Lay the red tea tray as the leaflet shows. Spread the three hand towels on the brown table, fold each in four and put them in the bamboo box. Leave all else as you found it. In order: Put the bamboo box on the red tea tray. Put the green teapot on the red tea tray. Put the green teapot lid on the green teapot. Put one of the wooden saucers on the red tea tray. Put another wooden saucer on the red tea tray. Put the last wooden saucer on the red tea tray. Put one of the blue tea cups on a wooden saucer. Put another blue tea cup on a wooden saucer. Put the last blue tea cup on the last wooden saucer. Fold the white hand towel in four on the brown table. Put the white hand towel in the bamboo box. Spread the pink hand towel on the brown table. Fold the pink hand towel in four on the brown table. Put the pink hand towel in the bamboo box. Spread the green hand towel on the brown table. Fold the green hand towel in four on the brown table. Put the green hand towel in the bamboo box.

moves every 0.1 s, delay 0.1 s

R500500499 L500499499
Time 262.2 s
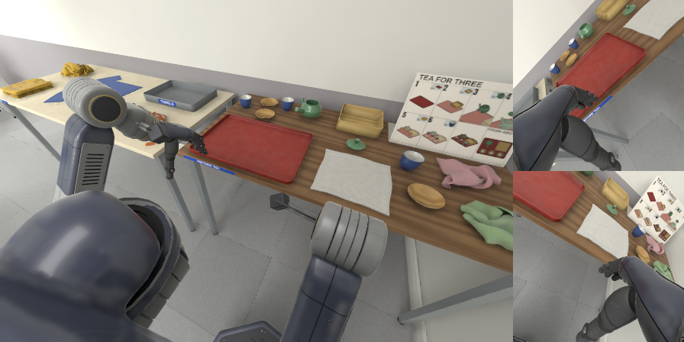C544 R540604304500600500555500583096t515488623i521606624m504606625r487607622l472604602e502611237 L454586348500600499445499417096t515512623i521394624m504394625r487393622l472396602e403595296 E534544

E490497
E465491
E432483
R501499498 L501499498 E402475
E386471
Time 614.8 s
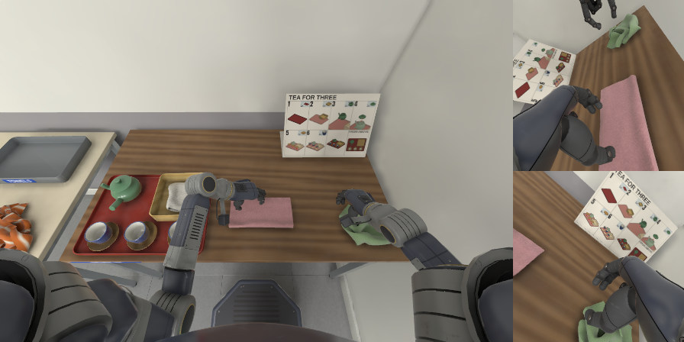C554 R576653321498600508497492600040t514519624i524574625m506574626r490541566l478539559e610598219 L495661329507600506406508468065t515493624i524413625m507413625r490459566l478461559e453632249 E500554

R518491501497502499500e498503501 L507494505498513503500i500499500
R518491501497502499500e498505502 L507495504498513503500i500499500m500499500
R516492500497501499500e498504502 L506496503498511503500
R513493500e498502503 L505496503499509502500t500501500i500499500m500499500
R508495500498501500500e498504503 L503497502499507501500
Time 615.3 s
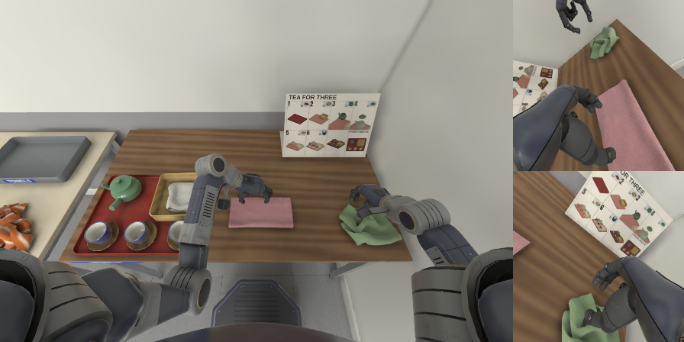C554 R586649322500600502499498600040t514519624i524574625m506574626r490541566l478539559e609600219 L499658332502600501400502491068t515495624i524411625m506411625r490459566l478461559e461629261 E500554

R505497499e497505503 L501498501500505501500
R502498499e498503501
R500499499500500499500e499501501
Re500501501 L499499499500500500500
R499499499
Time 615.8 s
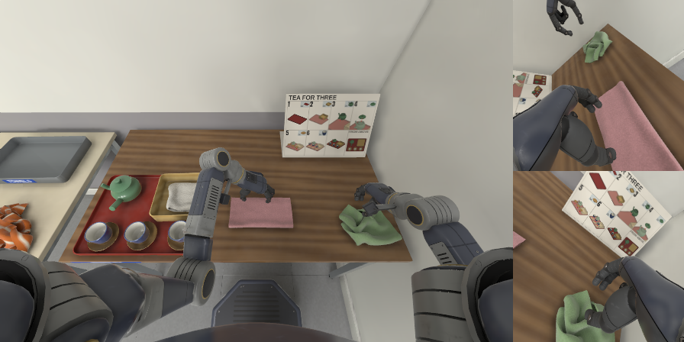C554 R589648322500600500500500600040t514519624i524574625m506574626r490541566l478539559e608601220 L500658333500600500400500499069t515495624i524411625m506411625r490459566l478461559e462628264 E500554

hold
hold
hold
R498499498
hold
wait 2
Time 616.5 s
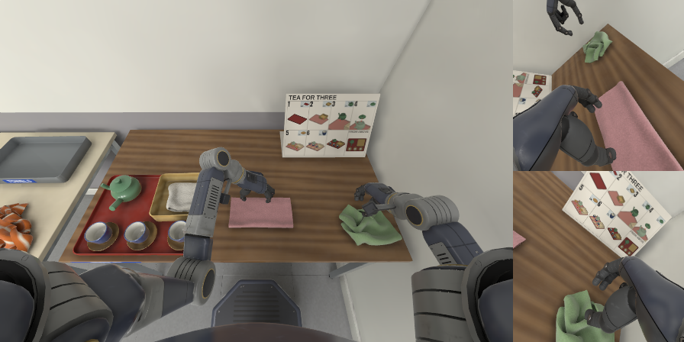C554 R589647322500600500500500600040t514519624i524574625m506574626r490541566l478539559e608601220 L500657333500600500400500499069t515495624i524411625m506411625r490459566l478461559e462628265 E500554

L500503499
L500507499
L500511498
L500514498
L501516499
L501518499
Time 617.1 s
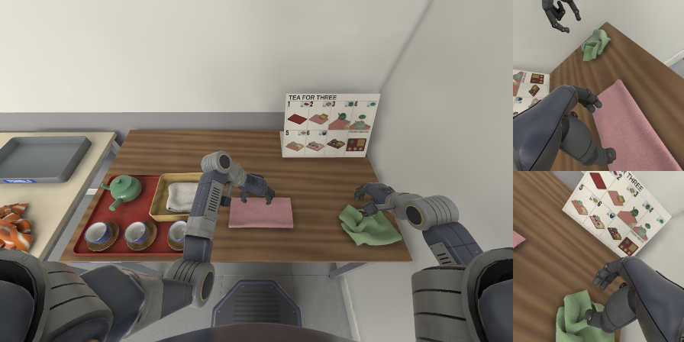C554 R589647322500600500500500600040t514519624i524574625m506574626r490541566l478539559e608601220 L501662333500600500400500499069t515495624i524411625m506411625r490459566l478461559e462628263 E500554

L501519498500500500500
L501519498
L501518499
L501518499
L501519499
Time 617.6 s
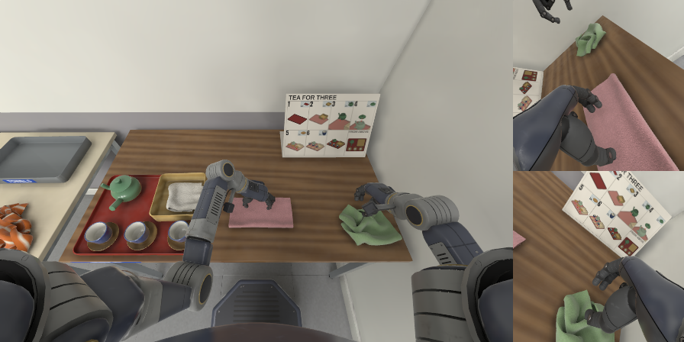C554 R589647322500600500500500600040t514519624i524574625m506574626r490541566l478539559e608601220 L502671333500600500400500499069t515495624i524411625m506411625r490459566l478461559e461629262 E500554

L501519498
L500516498
L500512499
L500508499
L500506499
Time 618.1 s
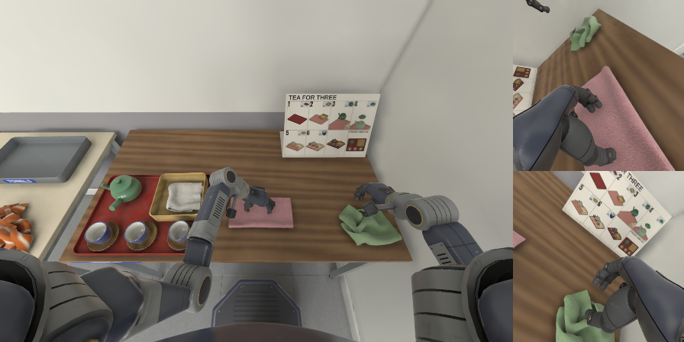C554 R589647322500600500500500600040t514519624i524574625m506574626r490541566l478539559e608601220 L503682332500600500400500499069t515495624i524411625m506411625r490459566l478461559e460629262 E500554

hold
hold
hold
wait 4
L499500499
L499502499
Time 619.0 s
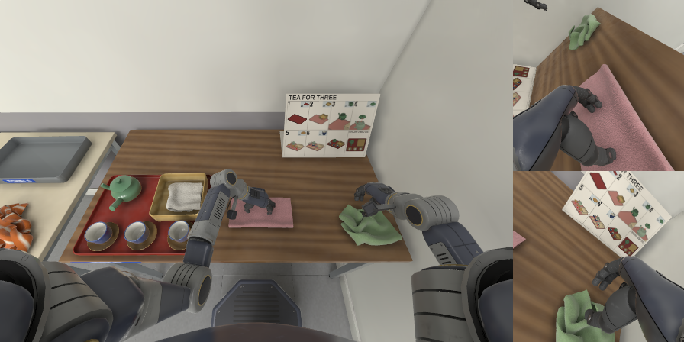C554 R589647322500600500500500600040t514519624i524574625m506574626r490541566l478539559e608601220 L503683332500600500400500499069t515495624i524411625m506411625r490459566l478461559e460629261 E500554

L499504499
L499504499
L499503499
L499503499
L499504499
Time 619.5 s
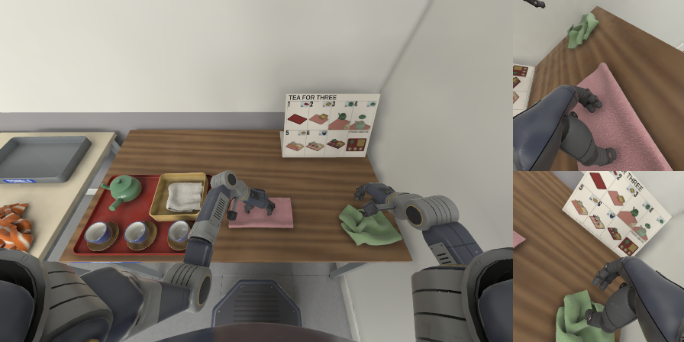C554 R589647322500600500500500600040t514519624i524574625m506574626r490541566l478539559e608601220 L503685332500600500400500499069t515496624i524411625m506411625r490459566l478461559e460629261 E500554

L499504499
Lt501500500
Lm500499501
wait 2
Lt500495500i500502500m500502500
Lt501488500i499506500m500505499r500500498l501500498
Lt501481499i499510500m500509499r500500497
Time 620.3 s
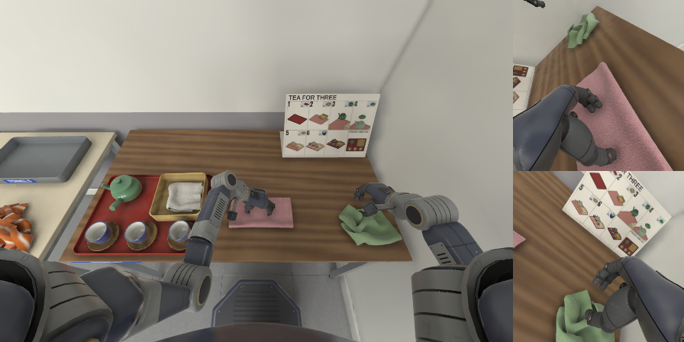C554 R589647322500600500500500600040t514519624i524574625m506574626r490541566l478539559e608602220 L503686333501600500400501499069t515495624i524411625m506411625r490459566l478461559e460629262 E500554

Lt501483499i499510500m500509499l501499497
L498504498t501486499i500509500m500509500r500500497
Lt500493499i500507499m500507500r500500497l501500498
L498503498t500498500i500505500m500504500r500500498
Lt500505501i500501500m500499501r500500501l500500501
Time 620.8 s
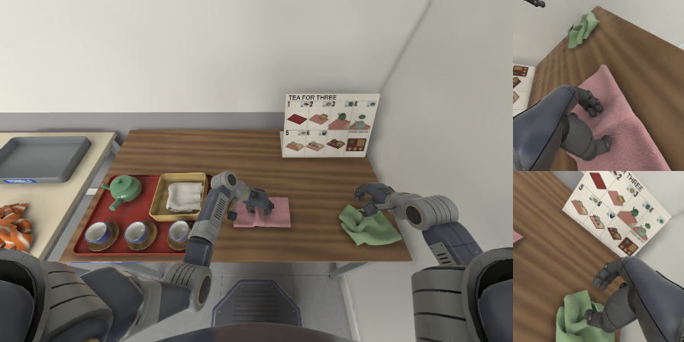C554 R589647322500600500500500600040t514519624i524574625m506574626r490541566l478539559e608602220 L503686333501600500400501499039t516476623i523422625m506422624r490459562l479460556e460629262 E500554

Lt499510501i500496501m500495501r500499503l500500502
Lt499512501i500495500r500500504
Lt499512501i501495500m500494501r500500502l500500502
Lt500510500i501495500m500495501r500500502
Lr500501502l500500502
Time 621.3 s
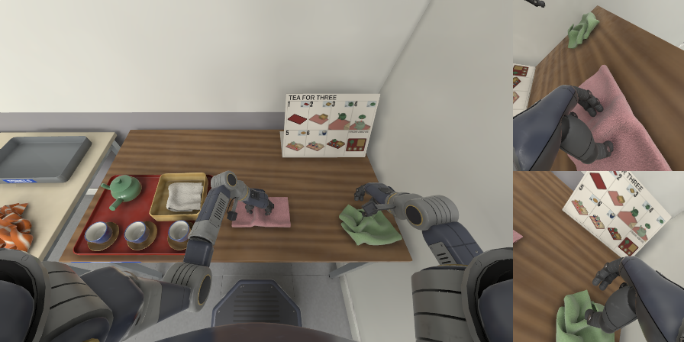C554 R589647322500600500500500600040t514519624i524574625m506574626r490541566l478539559e608602220 L503686333501600500400501499051t514486624i524420625m506420625r490459565l479460558e460629262 E500554

Lt501506500i500497501m500496501
Lt501495500i500501500m500501500l500501501
Lt501484499i499507499m500506499r500499498l500500499
Lt502474497i499512499m500511498r500500497l500500497
Lt502471494i499514498m500513497l501500497
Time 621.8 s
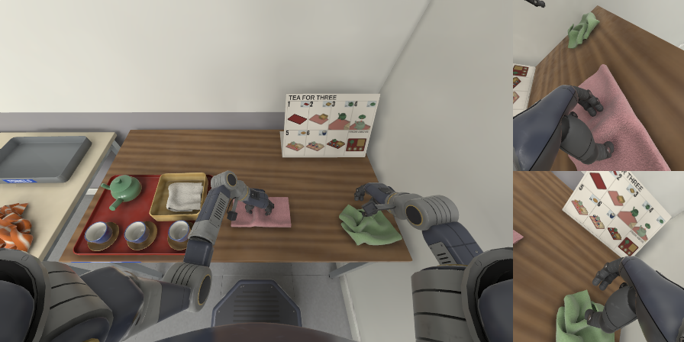C554 R589647322500600500500500600040t514519624i524574625m506574626r490541566l478539559e608602220 L503686333501600500400501499046t515482624i523421625m506421624r490460565l479461559e460629262 E500554

L498504498t502478494i499513498m500511498r500500497l501499497
Lt500492498i500508499m500507500r500500497
Lt500501501i500504500m500503501l500500499
Lt499509503i500499501m500498501r500500501l500501501
Lt499516504i501494501m500494502r499499503l500500502
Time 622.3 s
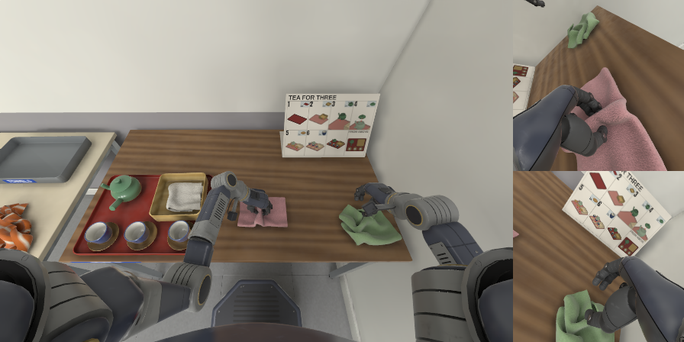C554 R589647322500600500500500600040t514519624i524574625m506574626r490541566l478539559e608602220 L503686333501600500400501499013t516461620i523433624m506433623r491460561l479460555e460629262 E500554

Lt499518504i501493501m500493502r499499503l500500502
Lt499516502i501493501m500493502r500500502l500500502
L499504498t499513502i501494502m500494502r500500502l500500502
Lt499510501i500494501m500494502
Lt500508501i500495501r500500501l500500501
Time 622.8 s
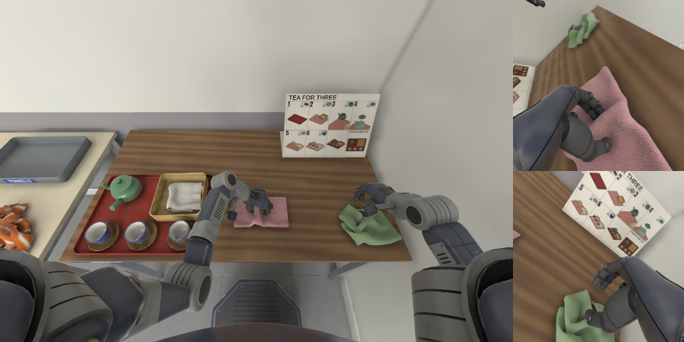C554 R589647322500600500500500600040t514519624i524574625m506574626r490541566l478539559e608602220 L503686333501600500400501499039t515481624i524427625m506427625r490460565l479460559e460629262 E500554

L498504498t501496500i500501500m500500501l500501501
Lt501485498i500506499m500505499r500500498l500500499
Lt502475494i499511498m500510497r500500497l501500497
Lt503471492i499514497m500513496
Lt502478493i499512498m500511497r500500497l501499498
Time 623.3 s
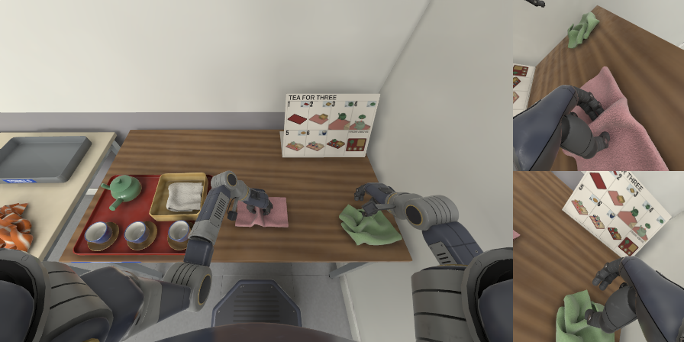C554 R589647322500600500500500600040t514519624i524574625m506574626r490541566l478539559e608602220 L503686333501600500400501499018t516466622i523432624m506432623r490460564l479460557e460629262 E500554

Lt501489497r500500497l500500498
Lt500496499i499505499m500504500l500500498
Lt500499501i500504500m500502501r500500497l500500498
L498504498t500501501i500503500l500499498
Lt500503501i500502500m500501500r500499497l500499498
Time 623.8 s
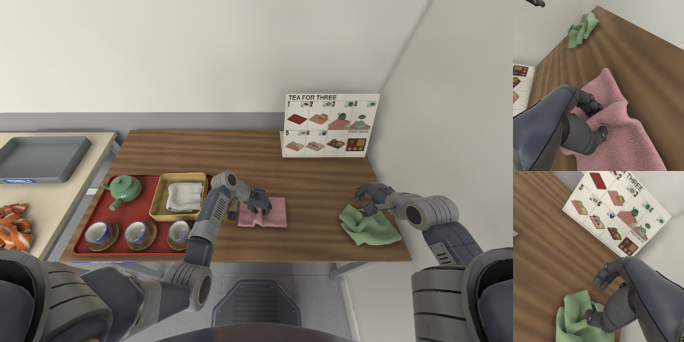C554 R589647322500600500500500600040t514519624i524574625m506574626r490541566l478539559e608602220 L503686333501600500400501499011t516462622i523435624m506436624r490460560l479460554e460629262 E500554

Lt500503501r500500499l500500499
Lt499505502i500500501m500499501r500500502l501501502
Li500499501r500501508l500502507
Lt500498500i500501500m500501500r500500506l500501505
Lt501492498i500504499m500504499r500499500l500499500
Lt500494498i500503499m500503499r500500497l501499497
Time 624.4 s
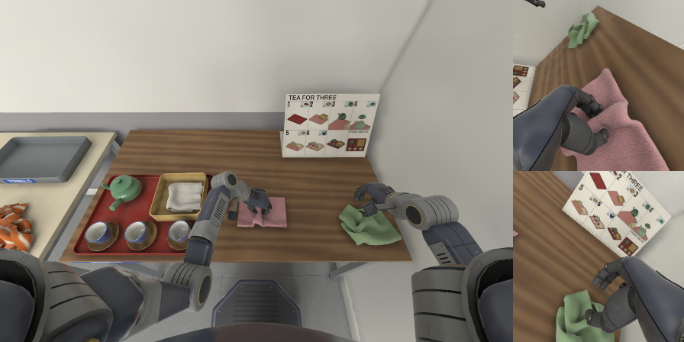C554 R589647322500600500500500600040t514519624i524574625m506574626r490541566l478539559e608602220 L503686333501600500400501499014t515465623i523436625m506436624r490460564l478461558e460629262 E500554

L497504498t501489496i499507498m499506498r500500497
Lt502481492i498511496m499510496r500500497l500500498
Lt502479491i498512496m499511496l500500498
Lr500500497l500499498
L498504498r499499497l500499498
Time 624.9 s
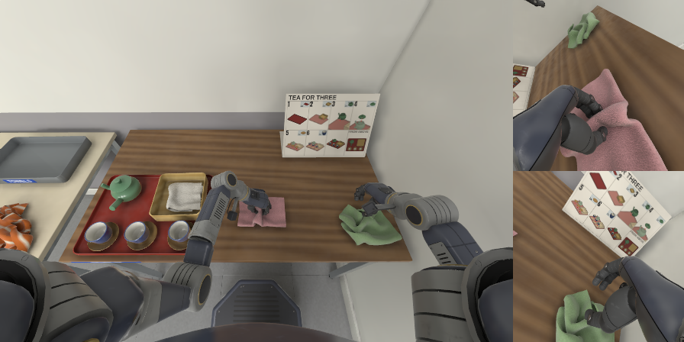C554 R589647322500600500500500600040t514519624i524574625m506574626r490541566l478539559e608602220 L503686333501600500400501499008t515462622i523438624m506439623r491460560l479460554e460629262 E500554

Lt503480492l500499498
Li499511497
Lt503479491m500510496r500499499l500499499
Li499512496m500511496
Lr500498499
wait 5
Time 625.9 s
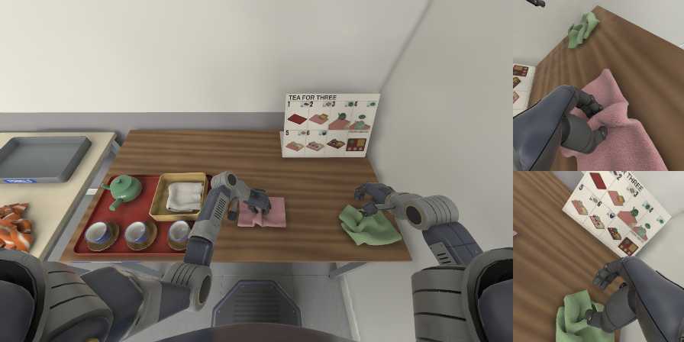C554 R589647322500600500500500600040t514519624i524574625m506574626r490541566l478539559e608602220 L503686333501600500400501499007t516461622i523438624m506439624r490457556l478458551e460629262 E500554

hold
L498501497
L498497497
L498491498
L499486499t503478491
L499482499
L499481499i498512496m499511495
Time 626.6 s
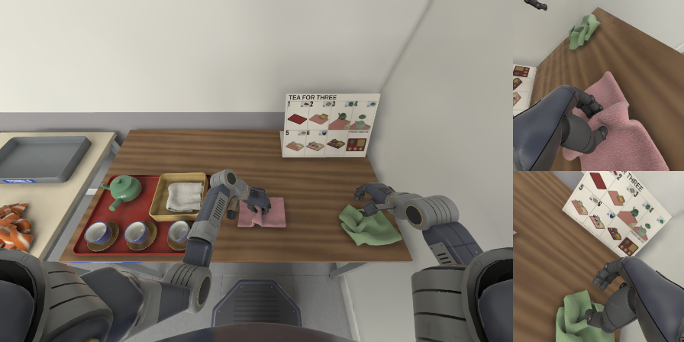C554 R589647322500600500500500600040t514519624i524574625m506574626r490541566l478539559e608601220 L503683332500600500400500499007t516461622i523438624m506439624r490457556l478458551e460629261 E500554

L500480499i498513496
L500480499m499512495
L500480499t503478490
L499480499
L499480500500500501500t503477490
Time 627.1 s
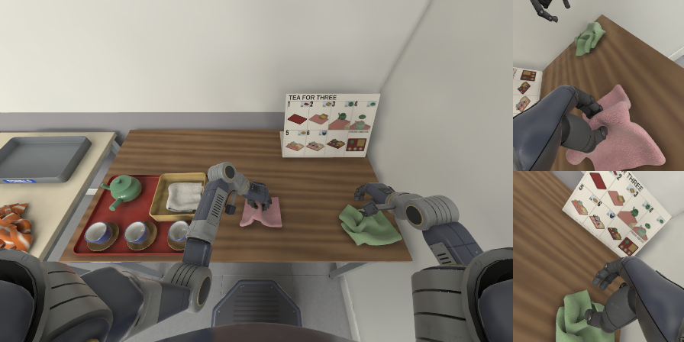C554 R589647322500600500500500600040t514519624i524574625m506574626r490541566l478539559e608601220 L503672332500600500400500499007t515461623i523438625m506439624r490457556l478458551e460629262 E500554

L498481500
L497481500i498513496
L496482501
L495482501m499512495
L494483502i499514495
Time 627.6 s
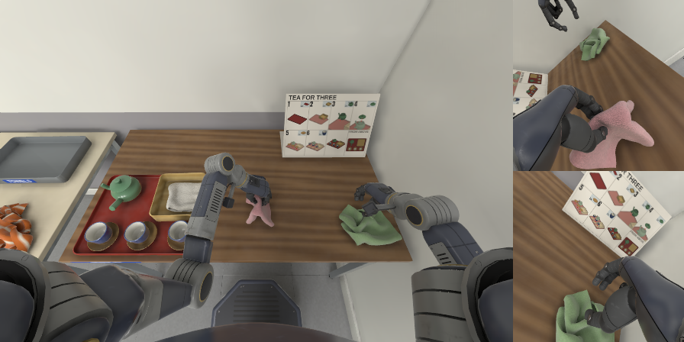C554 R589647322500600500500500600040t514519624i524574625m506574626r490541566l478539559e608601220 L502662333499600500400499499007t515461623i523439625m506439624r490457556l478458551e461628264 E500554

L492483502
L491483503499499500500t503476489
L490484504m500512494
L489485504500499500500
L488485504
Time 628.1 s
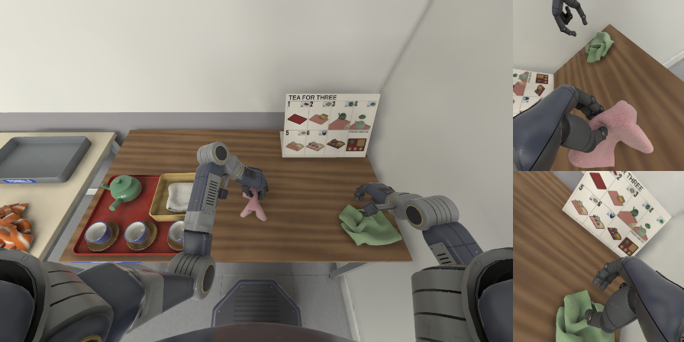C554 R589647322500600500500500600040t514519624i524574625m506574626r490541566l478539559e608601220 L498653335499600499400499498007t515462623i524439625m505440625r490457556l478458551e462627268 E500554

L488485504
L487485505500499500500
L487485505
L487486504
L488486504
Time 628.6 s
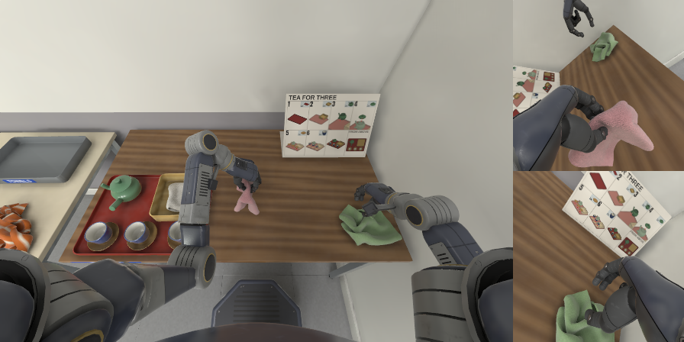C554 R589647322500600500500500600040t514519624i524574625m506574626r490541566l478539559e608601220 L492646337499600500400499497007t515462623i524439625m506440624r490457556l478458551e462625272 E500554

L490487504500499500500
L491489503
L493492501e504496506
L495495501
hold
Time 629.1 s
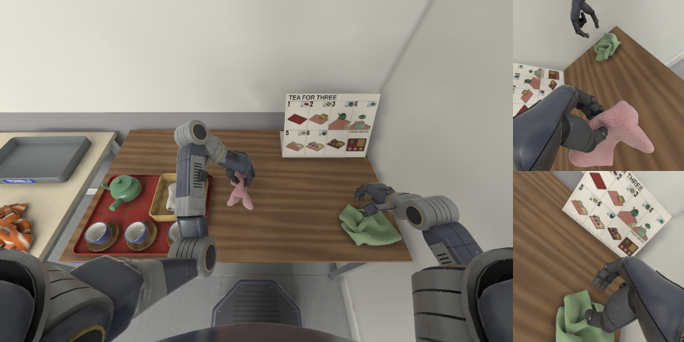C554 R589647322500600500500500600040t514519624i524574625m506574626r490541566l478539559e608601220 L487639340499600500400499496007t515462623i524439625m506440624r490457556l478458551e463623276 E500554

L498499499
hold
L499499499
hold
hold
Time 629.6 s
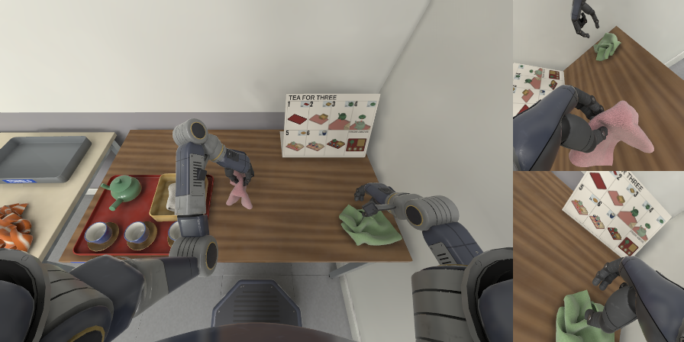C554 R589647322500600500500500600040t514519624i524574625m506574626r490541566l478539559e608601220 L486638340499600499400499496007t515462623i524439625m506440624r490457556l478458551e463623277 E500554

hold
hold
hold
hold
hold
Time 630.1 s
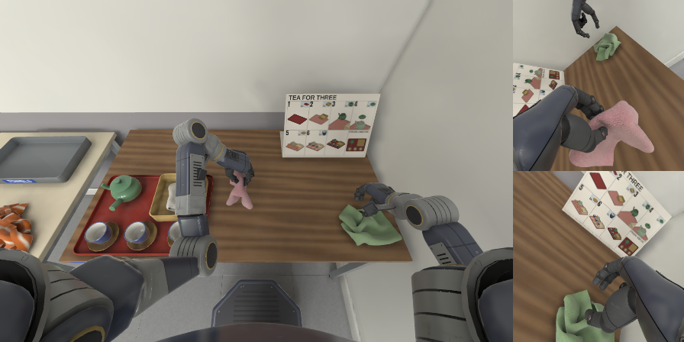C554 R589647322500600500500500600040t514519624i524574625m506574626r490541566l478539559e608601220 L486638340499600499400499496007t515462623i524439625m506440624r490457556l478458551e463623277 E500554

hold
hold
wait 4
L495499500
L490499500
L485498502
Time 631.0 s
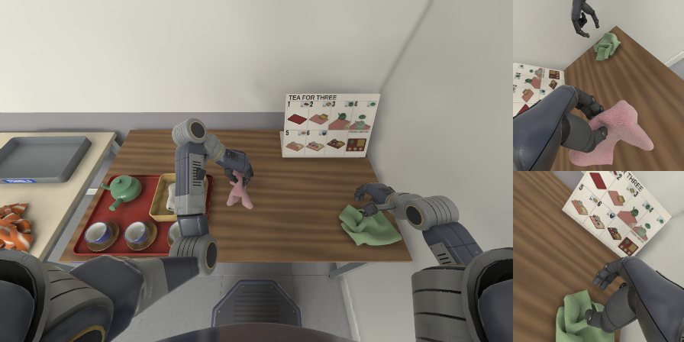C554 R589647322500600500500500600040t514519624i524574625m506574626r490541566l478539559e608601220 L485638340499600500400499496007t515462623i524439625m506440624r490457556l478458551e463623277 E500554

L481498503
L478497503
L476497503
L475497504e482500507
L475497504e472501506
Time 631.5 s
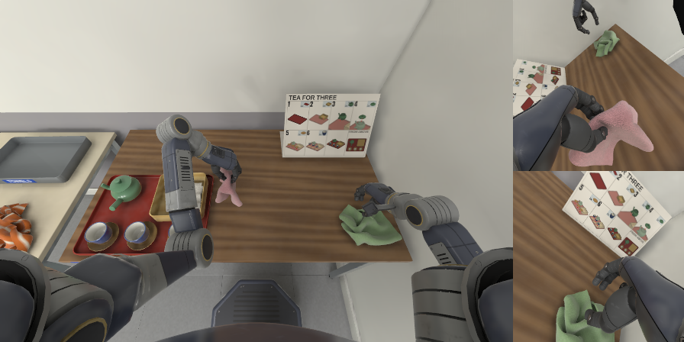C554 R589647322500600500500500600040t514519624i524574625m506574626r490541566l478539559e608601220 L475637342499600500400499496007t515462623i524439625m506440624r490457556l478458551e460622280 E500554

L474498504e471500505
L475498504e474499504
L476497504e475498504
L476497503501500499500e476497504
L475497503e478496503
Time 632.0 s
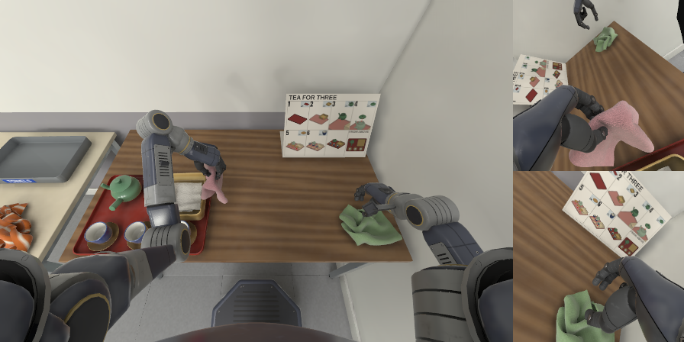C554 R589647322500600500500500600040t514519624i524574625m506574626r490541566l478539559e608601219 L461636345499600500400499496007t515462623i524439625m506440624r490457556l478458551e446622283 E500554

L475498503e479495503
L475498503e479495503
L475498502e480495503
L475498501e481495502
L475499501e481494501
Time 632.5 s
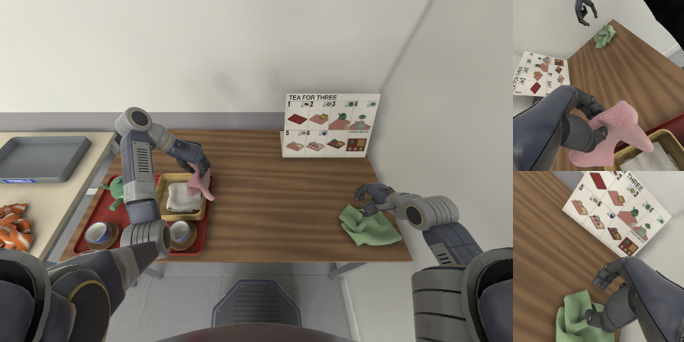C554 R589647322500600500500500600040t514519624i524574625m506574626r490541566l478539559e608601219 L448635347500600500400500496007t515462623i524439625m506440624r490457556l478458551e434620284 E500554

L475500501e481494500
L475500500e482494500
L475500499e483494500
L475500499e484494500
L475500500e484493501
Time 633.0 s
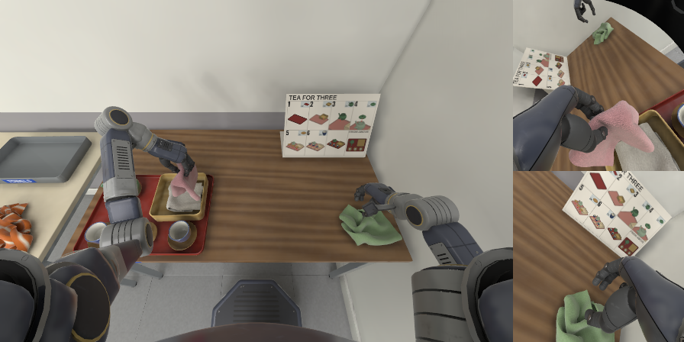C554 R589647322500600500500500600040t514519624i524574625m506574626r490541566l478539559e608601219 L434635347500600500400500496007t515462623i524439625m506440624r490457556l478458551e425617284 E500554

L476500500e485493501
L475499500e485492501
L475500499e486492500
L475500499e487491501
L476500499e487491501
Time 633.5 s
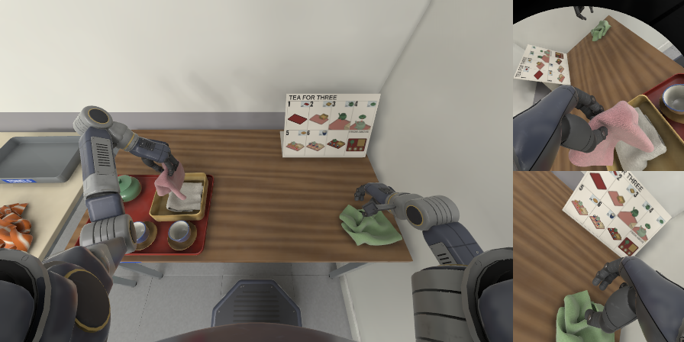C554 R589647322500600500500500600040t514519624i524574625m506574626r490541566l478539559e608601219 L421636348500600500400500496007t515462623i524439625m506440624r490457556l478458551e416613284 E500554

L476500500e487490502
L475500500e485489501
L475500499e483488500
L475500499e485488500
L476501499
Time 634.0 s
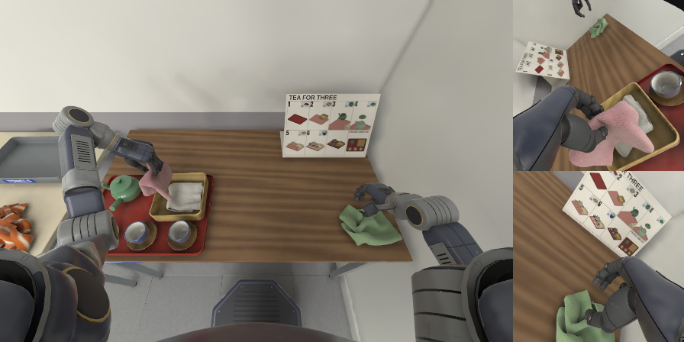C554 R589647322500600500500500600040t514519624i524574625m506574626r490541566l478539559e608601219 L407636348500600500400500496007t515462623i524439625m506440624r490457556l478458551e409607284 E500554

L477503499
L479507499
L482510500
L486512499
L489512499
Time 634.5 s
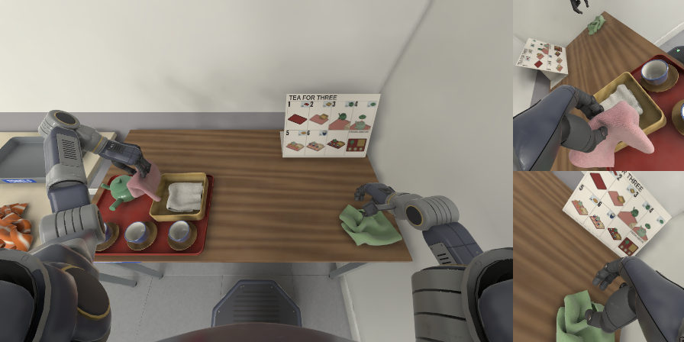C554 R589647322500600500500500600040t514519624i524574625m506574626r490541566l478539559e608601219 L397639348501600500400501496007t515462623i524439625m506440625r490457556l478458551e404602285 E500554

L492509499
L495505499
L497502499
hold
hold
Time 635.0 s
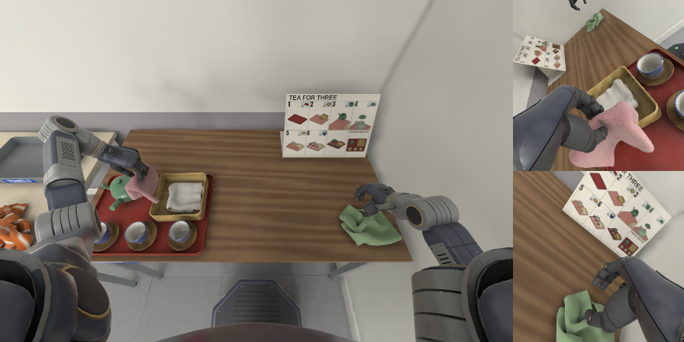C554 R589647322500600500500500600040t514519624i524574625m506574626r490541566l478539559e608601219 L393644348500600500400500496007t515462623i524439625m506440624r490457556l478458551e403600286 E500554

hold
hold
hold
L502499499
hold
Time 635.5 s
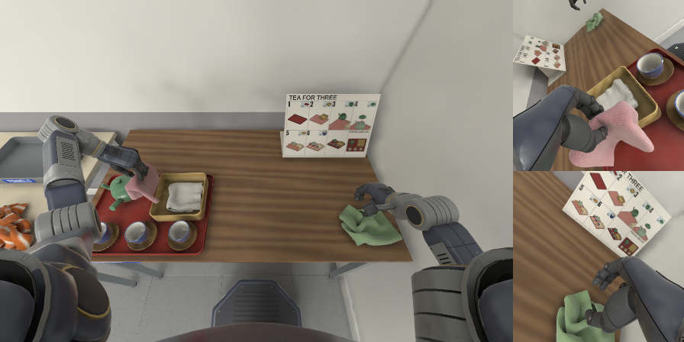C554 R589647322500600500500500600040t514519624i524574625m506574626r490541566l478539559e608601219 L393644348500600500400500496007t515462623i524439625m506440624r490457556l478458551e403600286 E500554

hold
hold
hold
hold
hold
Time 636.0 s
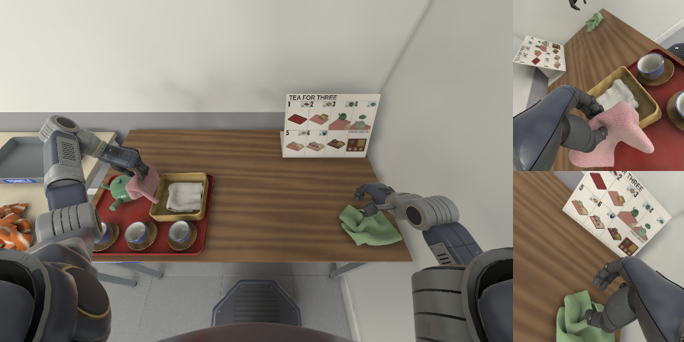C554 R589647322500600500500500600040t514519624i524574625m506574626r490541566l478539559e608601219 L393644348500600500400500496007t515462623i524439625m506440624r490457556l478458551e403600285 E500554

hold
hold
hold
hold
hold
hold
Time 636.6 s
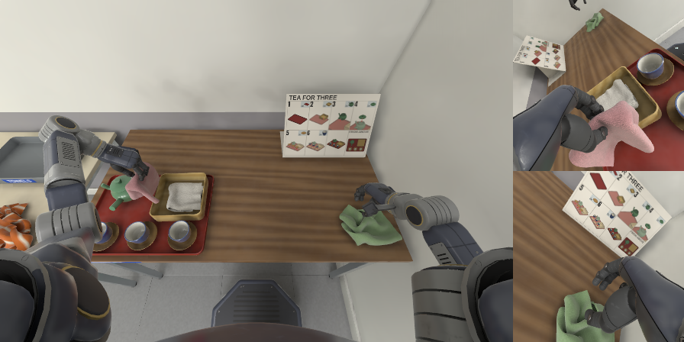C554 R589647322500600500500500600040t514519624i524574625m506574626r490541566l478539559e608601219 L393644348500600500400500496007t515462623i524439625m506440624r490457556l478458551e403600285 E500554

hold
L502502498
L503504498
L504507499
L505509499
L507511499
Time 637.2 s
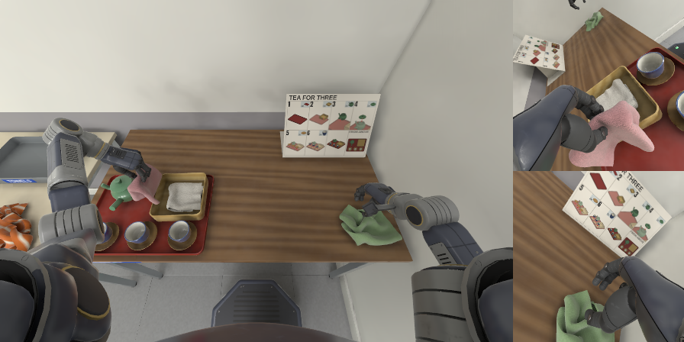C554 R589647322500600500500500600040t514519624i524574625m506574626r490541566l478539559e608601220 L394646348500600500400500496007t515462623i524439625m506440624r490457556l478458551e403602285 E500554

L508510500
L510509499500500501500
L512507499500500502500
L514505499500500503500
L515504500
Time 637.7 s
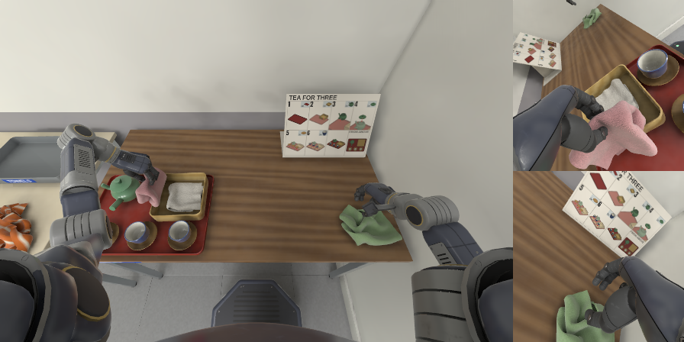C554 R589647322500600500500500600040t514519624i524574625m506574626r490541566l478539559e608601219 L400651348498600500400498496007t515462623i524439625m506440624r490457556l478458551e406605284 E500554

L515504499500500502500
L515503499500500503500
L515504499500500503500
L515504500500500503500
L515505500500500504500
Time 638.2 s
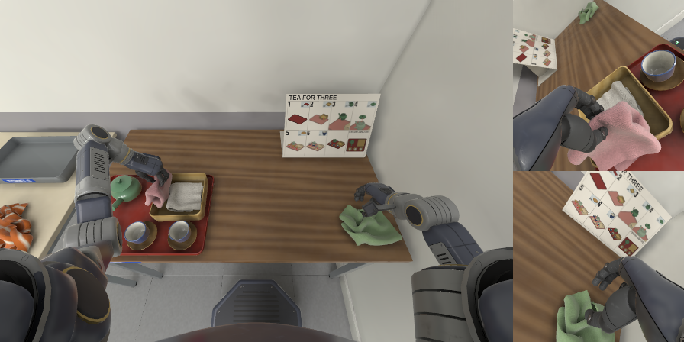C554 R589647322500600500500500600040t514519624i524574625m506574626r490541566l478539559e608601219 L407654348494600500400494496007t515462623i524440625m506440624r490457556l478458551e410610282 E500554

L515506500500500504500m500512495
L514506499500500504500
L514506499500500504500
L514507499500500504500t503475489
L513508499500500504500m499512495
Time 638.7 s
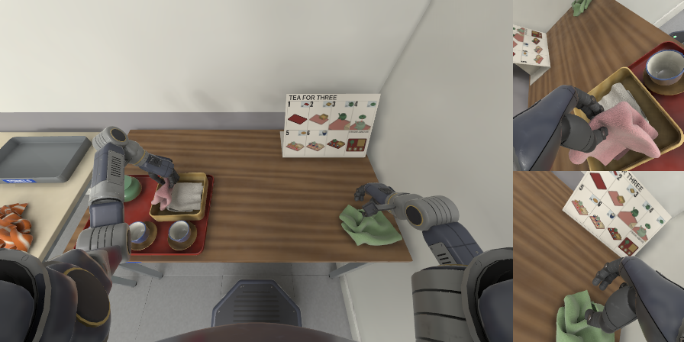C554 R589647322500600500500500600040t514519624i524574625m506574626r490541566l478539559e608601219 L415658349485599499401485496006t516462623i524440625m507440624r490457556l478458551e415614280 E500554

L513508499500500505500
L513508500500500505500
L513509500500500505500
L512509499500500505500
L512509499500500505500
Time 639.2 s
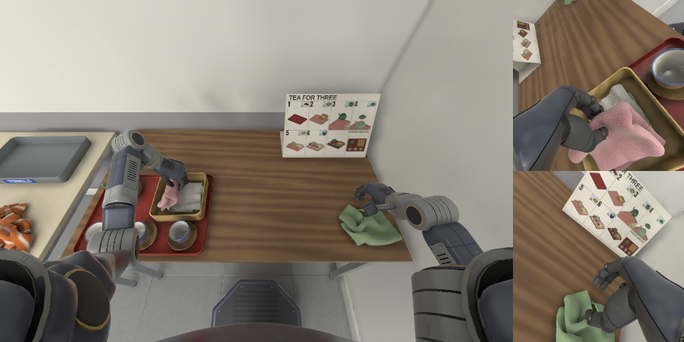C554 R589647322500600500500500600040t514519624i524574625m506574626r490541566l478539559e608601219 L422662349476597499403476496006t516462624i524440625m506441624r490457556l478458551e419617278 E500554

L512510499500500505500
L512510500500500505500
L512510499500500505500
L511510500500500506500
L511510500500500506500
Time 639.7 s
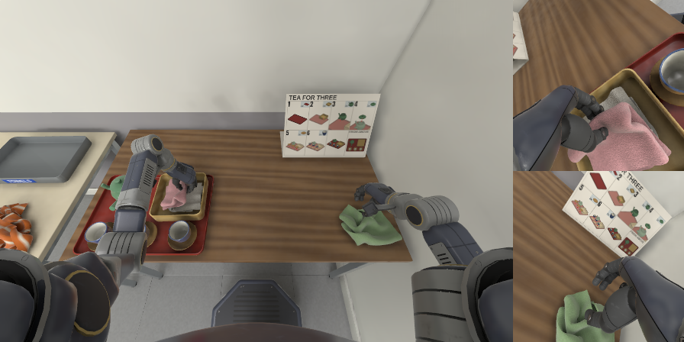C554 R589647322500600500500500600040t514519624i524574625m506574626r490541566l478539559e608601219 L428668349467594498406467496006t515463624i524441625m506441624r490457556l478458551e422619277 E500554

L509509499500500505500m499512495
L507508499500500504500
L505505499i497512496
L504503499500500502500t503473488
Li497512496
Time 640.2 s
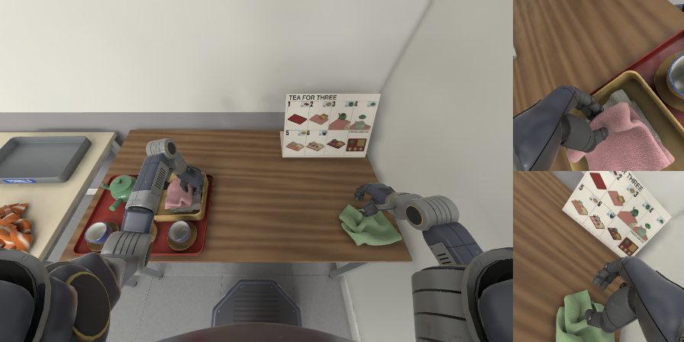C554 R589647322500600500500500600040t514519624i524574625m506574626r490541566l478539559e608601219 L432672349460592498408460496006t515463624i524441625m506442624r490457556l478458551e425620277 E500554

L500500499i498513495
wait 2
L500500499
hold
L501499499e497498501
L502499499500500502500
